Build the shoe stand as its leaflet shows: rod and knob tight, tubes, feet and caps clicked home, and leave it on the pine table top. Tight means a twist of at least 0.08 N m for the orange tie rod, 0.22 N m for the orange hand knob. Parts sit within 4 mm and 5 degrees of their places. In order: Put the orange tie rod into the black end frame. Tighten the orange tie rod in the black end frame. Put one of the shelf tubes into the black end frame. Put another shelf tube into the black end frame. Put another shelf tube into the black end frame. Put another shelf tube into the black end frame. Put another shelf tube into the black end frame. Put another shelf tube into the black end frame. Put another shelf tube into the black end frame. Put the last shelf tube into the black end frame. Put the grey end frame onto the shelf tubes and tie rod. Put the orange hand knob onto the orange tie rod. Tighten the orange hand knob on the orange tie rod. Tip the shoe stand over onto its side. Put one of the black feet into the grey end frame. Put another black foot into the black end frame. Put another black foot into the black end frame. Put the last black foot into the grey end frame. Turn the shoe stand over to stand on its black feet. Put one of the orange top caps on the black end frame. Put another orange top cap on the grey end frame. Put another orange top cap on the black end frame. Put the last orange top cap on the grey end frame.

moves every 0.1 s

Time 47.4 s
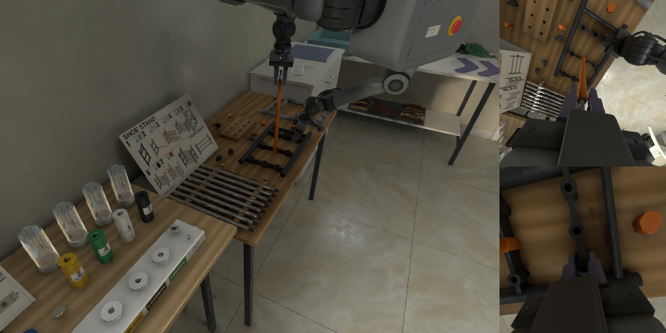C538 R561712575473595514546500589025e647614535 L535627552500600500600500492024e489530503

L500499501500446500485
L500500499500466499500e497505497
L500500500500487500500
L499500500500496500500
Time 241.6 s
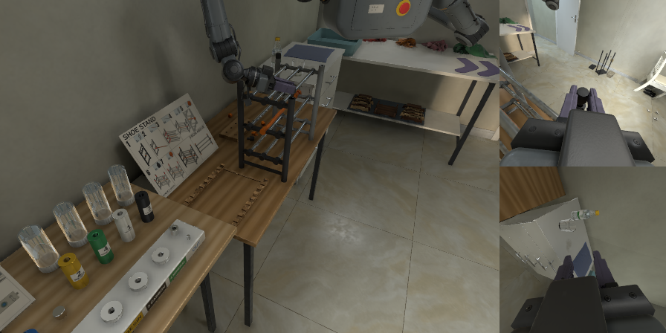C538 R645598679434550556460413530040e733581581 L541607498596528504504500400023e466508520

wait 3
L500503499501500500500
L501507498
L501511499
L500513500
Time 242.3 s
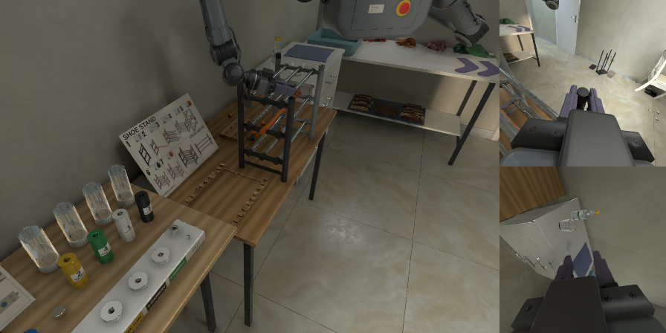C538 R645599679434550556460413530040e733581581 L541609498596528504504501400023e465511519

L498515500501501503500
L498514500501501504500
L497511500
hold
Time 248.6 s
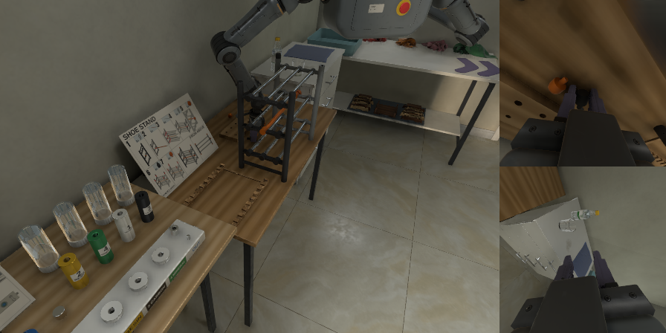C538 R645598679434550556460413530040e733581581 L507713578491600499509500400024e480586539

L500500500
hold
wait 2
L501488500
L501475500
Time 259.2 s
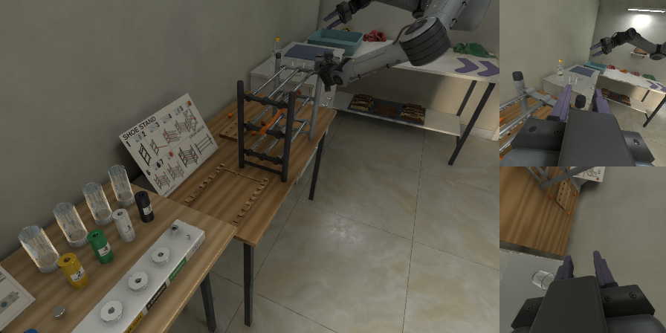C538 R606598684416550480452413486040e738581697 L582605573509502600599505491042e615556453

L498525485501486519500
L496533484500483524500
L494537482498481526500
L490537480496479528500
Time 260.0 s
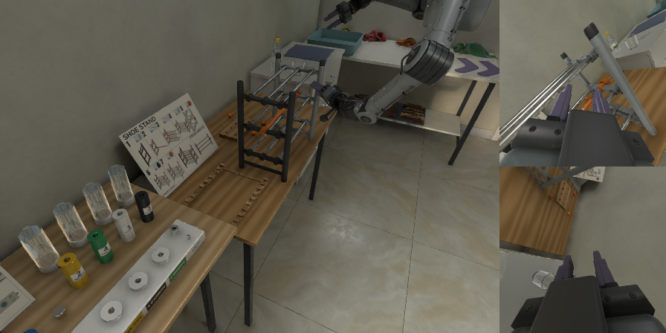C538 R606598684416550480452413486040e737581697 L572634556451501587555578530042e623570454

L481531478484478524500
L481531479483478522500
L482532479482478520500
L484532479482478517500
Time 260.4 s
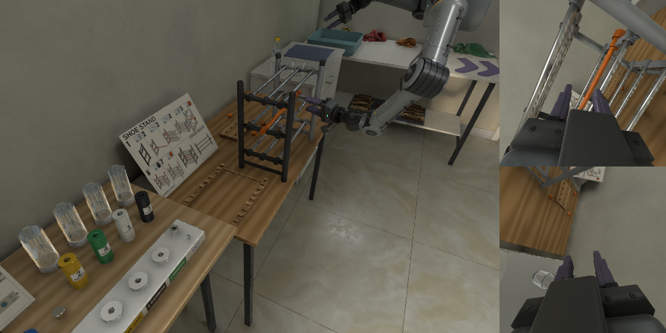C538 R606598684416550480452413486040e737581697 L564647546425501566517597518042e629583460

L485531483483479514500
L485527487485482511500
L487518493490488506500
L490509497494493503500
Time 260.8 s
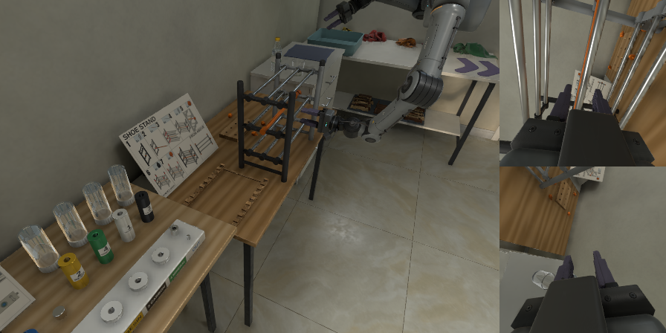C538 R606598684416550480452413486040e737581697 L558657541412500548501600501042e635596470

L493503499
hold
hold
hold
hold
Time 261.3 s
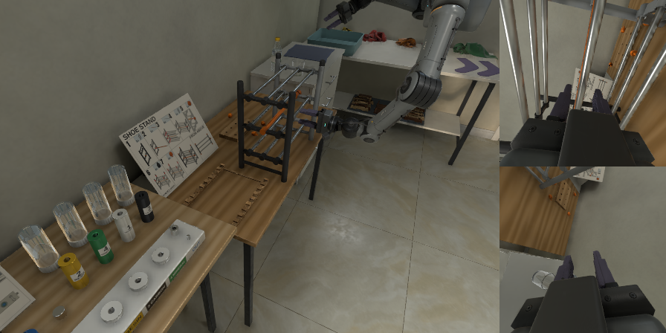C538 R606598684416550480452413486040e737581697 L557658541412500547500600500042e635597471

L487500506
L475500513
L468500517e485505516
L468500516e484504518
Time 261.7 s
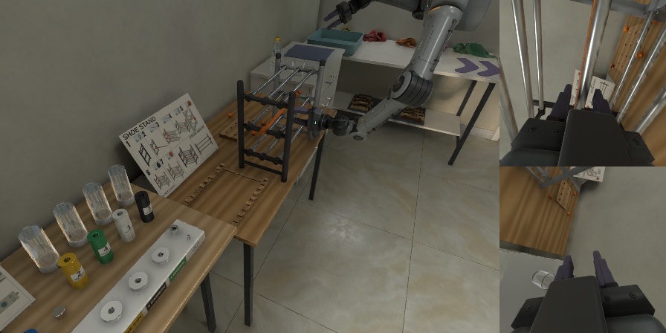C538 R606598684416550480452413486040e737581697 L546658547412500547500600500042e631598476

L470500515e486504517
L473500514
L480500510
L488500506500499500460
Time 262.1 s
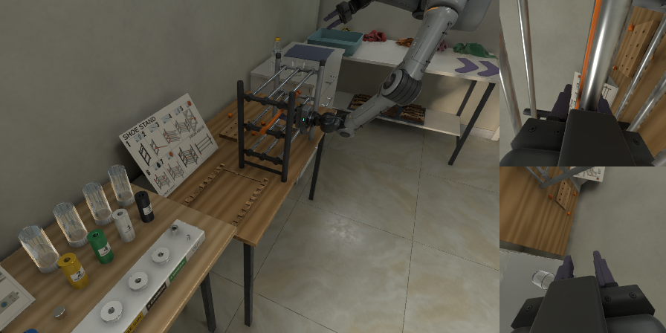C538 R606598684416550480452413486040e737581697 L536658552411500547500600500042e626600482

L495500503500499500460
L498500501500500499460
L499500501500500500461
hold
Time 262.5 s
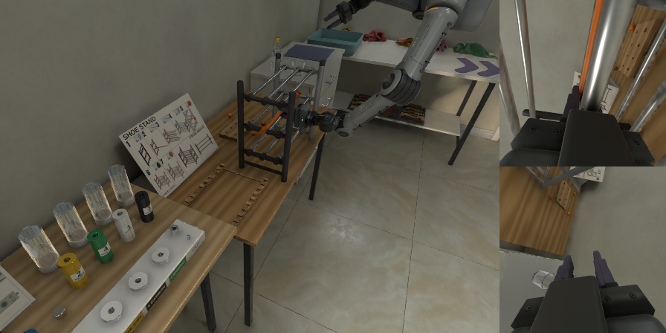C538 R606598684416550480452413486040e738581697 L535658553411500546500600500015e626600484

hold
hold
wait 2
L500487500
L500474500501500499500
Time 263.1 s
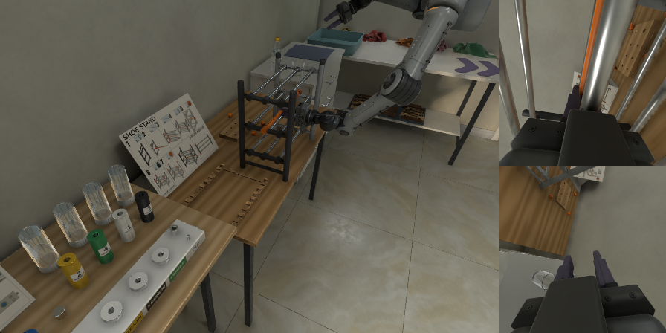C538 R607599684416550480452413486040e737581697 L536656553411502546502600499015e625600482

L497464499505500498500
L495460499511501497500
L497462501516501495500
L499466502519500493500
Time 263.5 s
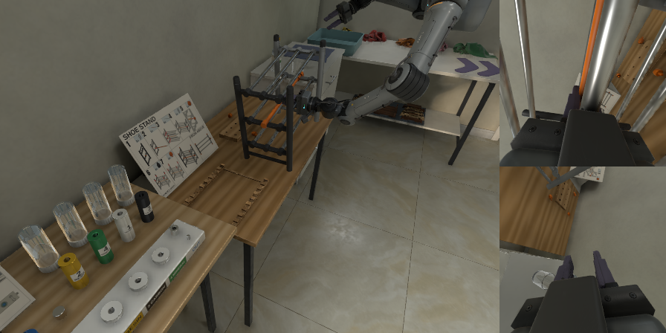C538 R606598684416550480452413486040e737581697 L535641553411502546511598517015e623592472

L500470502519499492500
L500474503519500492500
L500479504520501493500e499494495
L500484504520500492500e499498498
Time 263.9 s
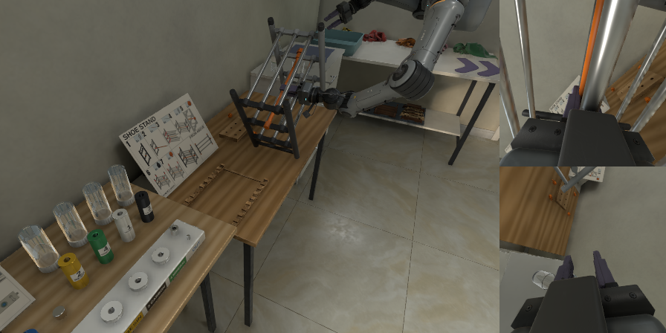C538 R606598684416550480452413486040e738581697 L536632554412501547524587543015e624588468

L502490506519500491500e502501500
L502495506519500491500e503504502
L502498506519500492500e504506504
L502500506519500492500e504508505
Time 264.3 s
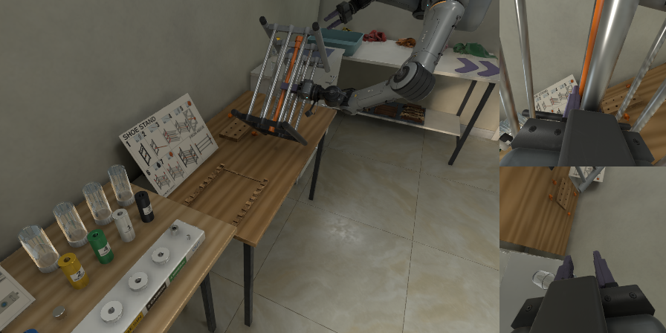C538 R606599684416550480452413486040e737581697 L538631557411501546537562570015e625589468

L503500507518500492500
L503501507518500491500
L503501508519500491500
L502500508519500491500
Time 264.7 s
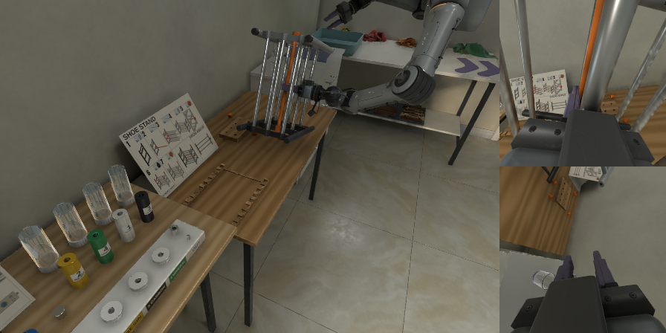C538 R606599684416550480452413486040e737581697 L539632560411501546544532584015e628593470

L503500508519500491500
L504500508519500492500
L504501508519500492500
L503501508519500491500
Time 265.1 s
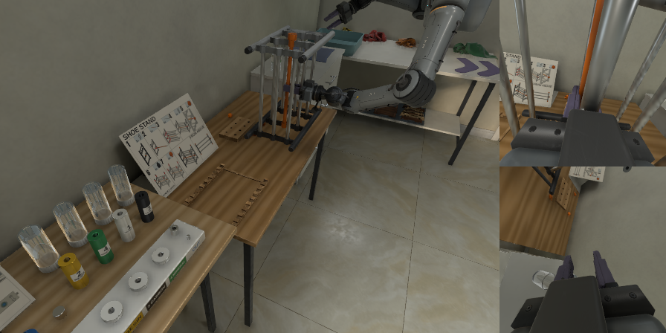C538 R606599684416550480452413486040e737581697 L541634563411500547546502589015e631597473

L503500508519500491500e504506506
L503500509519500491500e504506507
L503501509519500491500e506507507
L503501508519500491500e507507506
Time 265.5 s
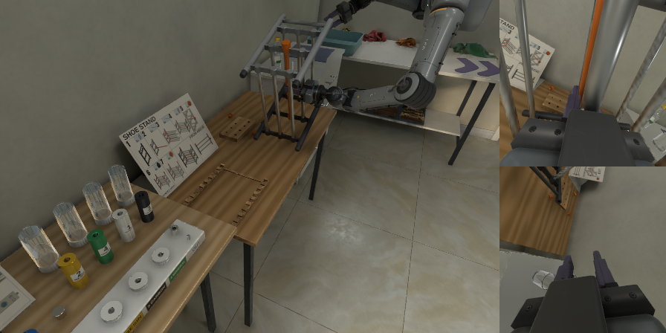C538 R606599684416550480452413486040e737581697 L543635568411500546543463582015e634600476

L503501507519500491500e507507506
L503501507518500491500e507506506
L502500507518500492500e507506507
L502500507519500492500e507506507
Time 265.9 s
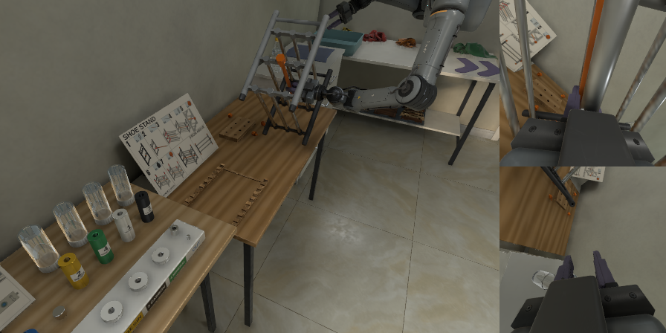C538 R606598684416550480452413486040e737581697 L545637571411500546535434567015e637603479

L502502506519500491500
L503505506519500491500
L502508505519500492500
L501511505518500492500
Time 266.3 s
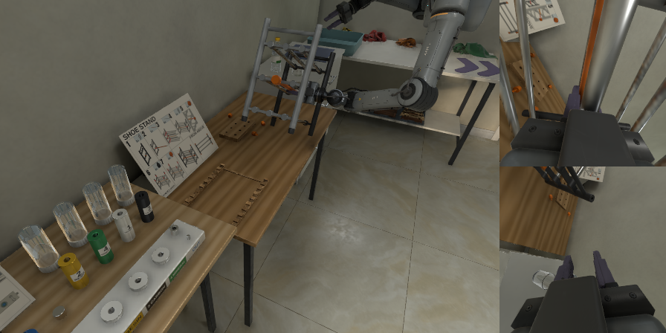C538 R606599684416550480452413486040e737581697 L546641573412500547522412542015e641606483

L501516504518500491500
L501521503518500491500
L501525502518500491500
L501527502517499491500e506509519
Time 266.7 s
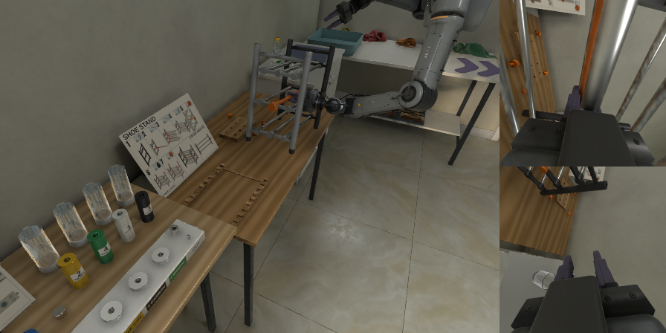C538 R606599684416550480452413486040e737581697 L547652574412500547507401513015e646610490

L500527501513499493500
L499525501509500496500
L499522500504500498500
L499518500
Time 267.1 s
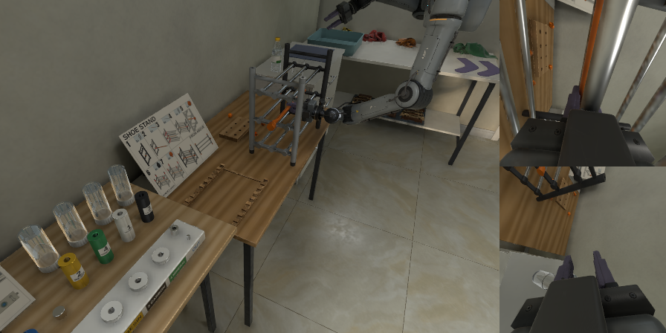C538 R606599684416550480452413486040e737581697 L547664575412500547500400501015e647614498

L498513500
L498509500
L499503500
hold
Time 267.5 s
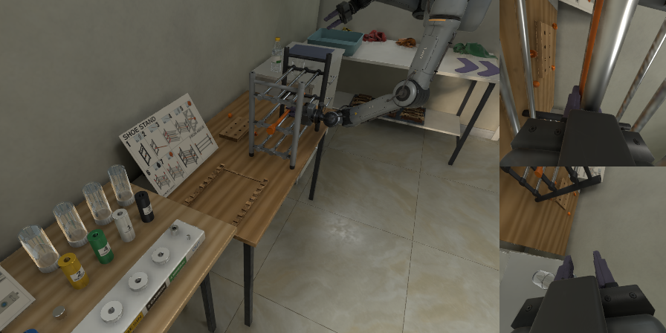C538 R606599684416550480452413486040e737581697 L547667575412500547500400500015e647614502

hold
L499498500499500501500
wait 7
L499498500499500501527
L499500500500500500500
L499501500
hold
hold
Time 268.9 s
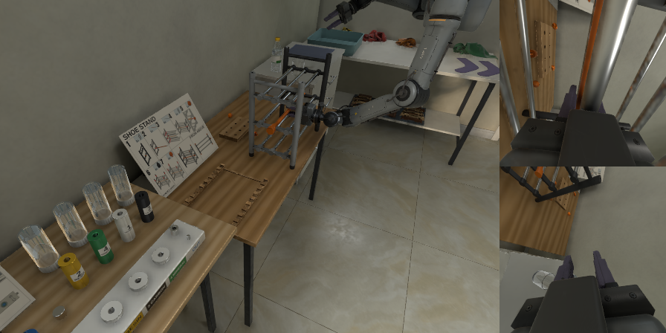C538 R606599684416550480452413486040e737581697 L547667575412500547500400500032e647614503

hold
hold
hold
L508502496
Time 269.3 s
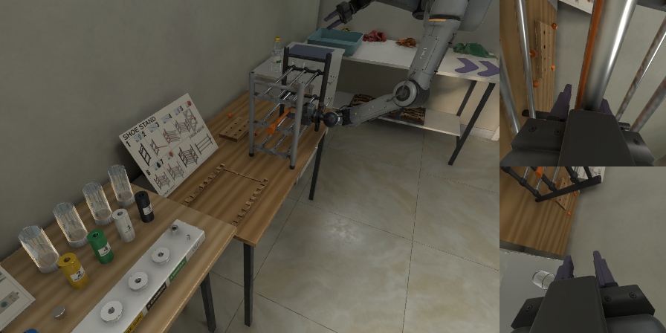C538 R606599684416550480452413486040e737581697 L547667575412499547501400500042e647615503

L517501491
L524502487
L527502485500500499500
L530501485
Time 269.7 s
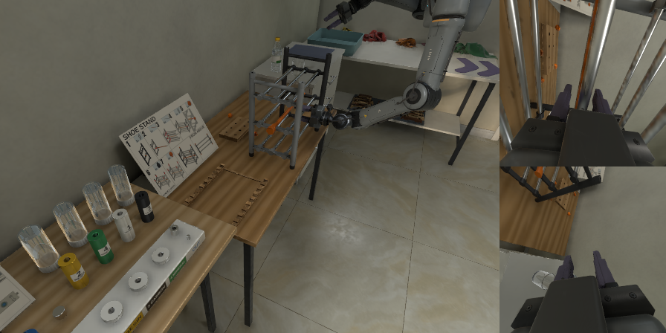C538 R606599684416550480452413486040e737581697 L558667569412500547499400500042e654614496

L533500483500500500494
L537500480e521493478
L537500477498500500500e520490476
L531501471494499498500e516486470
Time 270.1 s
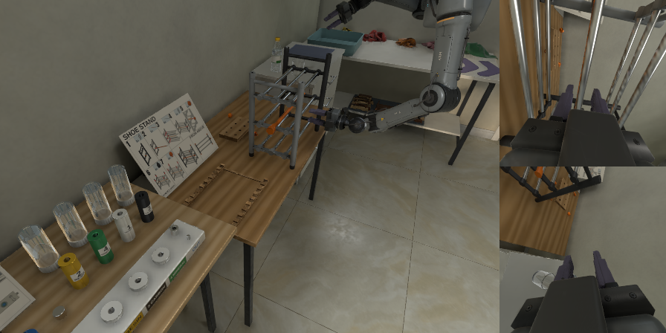C538 R606598684416550480452413486040e737581697 L572667561412501547499400501036e663610486

L522502464489499495500
L509502457483500492500
L500503452479500491500
L495504451477501490500
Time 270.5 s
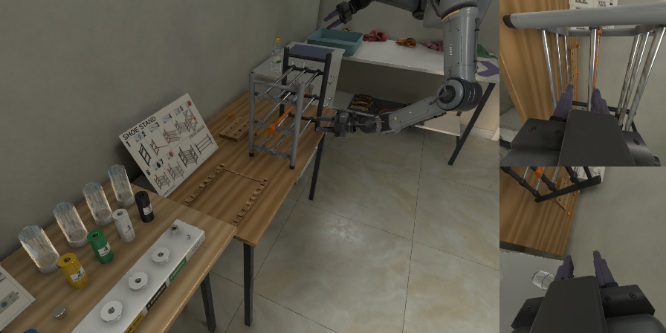C538 R606599684416550480452413486040e737581697 L577668542412522543489404525036e664599467

L495506452476503488500
L498507451476504487500e474457461
L502508450476505487500e471455466
L506511450478506486500
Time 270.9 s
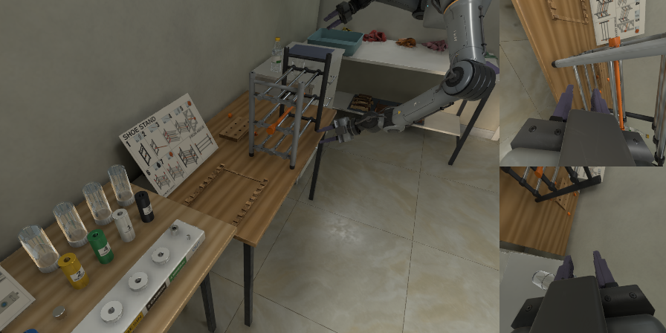C538 R606599684416550480452413486040e737581697 L577672517424556533474427563036e653581450

L507514451480506485500
L506516451481506484500
L505518452482506484500
L504520453484506484500
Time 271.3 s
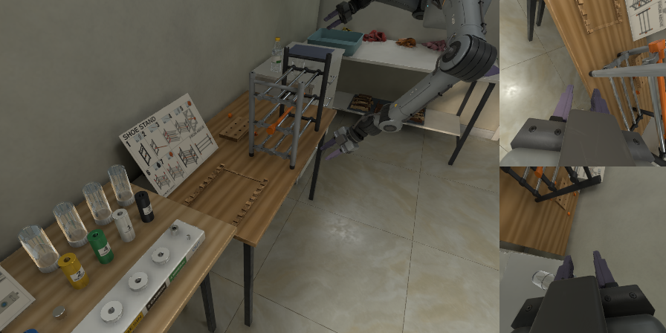C538 R606598684416550480452413486040e737581697 L579680496442579520467455583036e641563443

L504521454485505483500
L503520456486505483500
L502519458488505484500
L502516466491504487500
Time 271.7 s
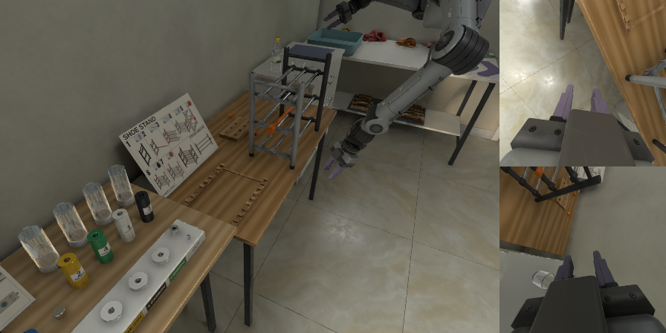C538 R606598684416550480452413486040e737581697 L580688479462592507466478591036e634558444

L502513475493503490500
L501508488496502494500
L500502497
L501500500
